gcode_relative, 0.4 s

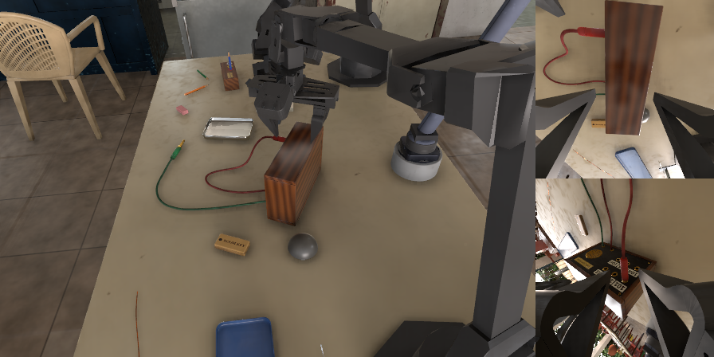R 308 -31 115, -12 68 -73, -24 -73 -64, 32. L 271 88 155, 0 1 -100, -95 31 1, 66. Camera 266 628 545, 8 -73 -68, -100 -6 -5

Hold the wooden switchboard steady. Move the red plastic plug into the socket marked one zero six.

T1 G91 G1 X-2.1 Y15.2 Z-15.2 A0.2 B0.3 C-0.4 S32.0
T2 G91 G1 X-2.6 Y3.7 Z-19.5 A-1.1 B-0.3 C-1.0 S66.0
